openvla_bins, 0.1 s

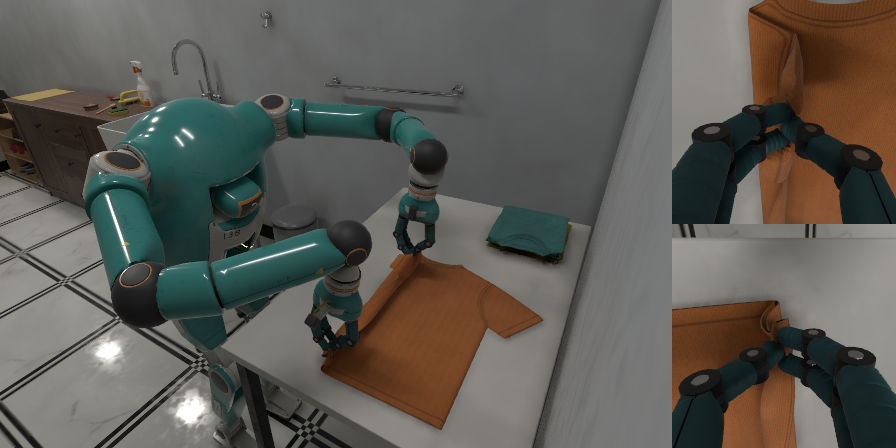R -10 217 766, -12 80 59, -84 -40 37, 0, tips 0 -9 144, 12 3 146, -12 2 145. L 176 58 960, -5 83 56, 83 34 -44, 0, tips 0 6 145, 12 -3 146, -12 -3 146. Base. Camera 1408, -6 -86 -50

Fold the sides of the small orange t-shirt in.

128 129 128 131 124 132 0 128 128 128 128 128 128 128 128 128 132 131 127 129 127 130 0 128 128 128 128 128 128 128 128 128 128 128 128
